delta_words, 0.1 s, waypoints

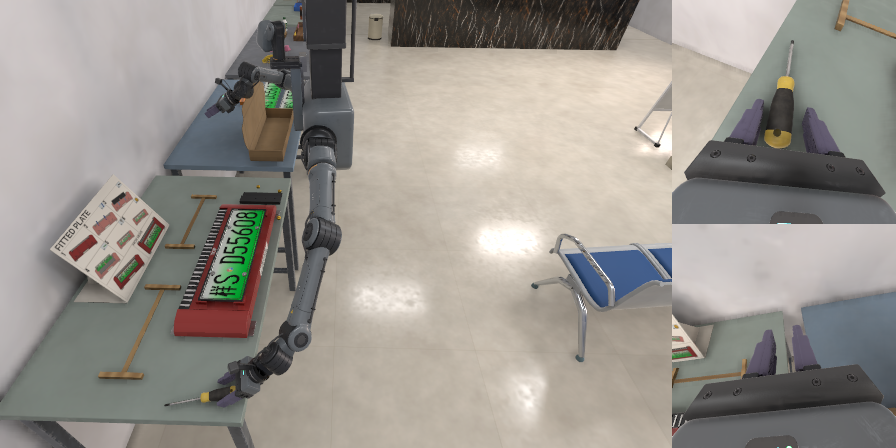R -582 772 1676, -85 53 1, 1 0 100, 26. L -314 1084 509, -77 61 -16, -20 0 98, 56. Base. Camera 1100, 1 66 76, 100 -1 0

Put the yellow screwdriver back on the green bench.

R right 0 tipaway 0 L right 6 up 15 away 1 B500500500
